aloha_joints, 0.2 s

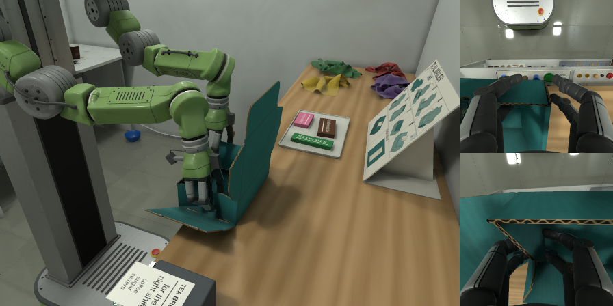R joints -17 -13 50 58 23 -100 -41, 518 -101 818, 23 -7 -97, 3 100 -6, 0, tips 18 1 142, 18 16 142, -18 6 140, -18 -10 141. L joints -16 -22 66 53 40 -119 -36, 450 92 844, 0 0 -100, 4 100 0, 47, tips 19 33 147, 18 -30 147, -18 -29 147, -18 32 147. Torso joints 764. Base. Camera 783 -632 1317, -32 80 -51, 92 39 2
[-0.276, -0.383, 1.144, 0.920, 0.707, -2.076, -0.629, 0.37, 0.019, 0.033, 0.147, 0.018, -0.030, 0.147, -0.018, -0.029, 0.147, -0.018, 0.032, 0.147, -0.290, -0.233, 0.869, 1.018, 0.407, -1.748, -0.713, 0.00, 0.018, 0.001, 0.142, 0.018, 0.016, 0.142, -0.018, 0.006, 0.140, -0.018, -0.010, 0.141, 0.764, 0.000, 0.000, 0.000]

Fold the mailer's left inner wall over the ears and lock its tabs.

[-0.267, -0.374, 1.118, 0.917, 0.690, -2.049, -0.653, 0.30, 0.019, 0.028, 0.147, 0.018, -0.025, 0.147, -0.018, -0.029, 0.147, -0.018, 0.026, 0.147, -0.295, -0.229, 0.851, 1.013, 0.387, -1.721, -0.715, 0.00, 0.018, 0.011, 0.137, 0.018, 0.011, 0.142, -0.018, 0.000, 0.138, -0.018, -0.002, 0.138, 0.764, 0.000, 0.000, 0.000]
